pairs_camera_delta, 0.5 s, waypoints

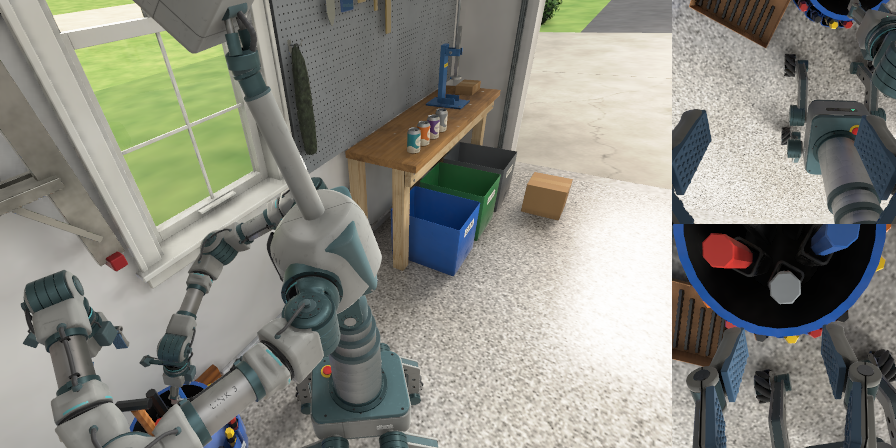R -466 501 1113, -16 79 59, 12 -58 80, 52. L -457 297 755, 10 81 58, -4 -58 82, 96. Base. Camera 1550, -9 -81 -57

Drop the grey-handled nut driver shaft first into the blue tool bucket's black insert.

R: position x=+31 y=-45 z=-37 rotation rx=+0.6 ry=+0.4 rz=-0.7 grip=+43 | L: position x=+0 y=+0 z=+0 rotation rx=-0.1 ry=+0.0 rz=+0.0 | base forward=+0 left=+0 turn_left=+0.0
